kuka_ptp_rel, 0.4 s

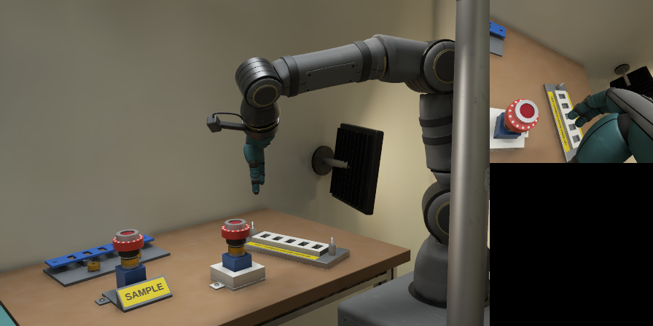R joints -37 2 29 97 -36 93 108, 298 266 213, 0 0 -100, 77 -64 0, 65, tips 12 0 104, 17 78 105, 3 78 105. Torso joints 473. Base. Camera -455 858 428, 78 -59 -18, -61 -79 -4

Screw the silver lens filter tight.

END
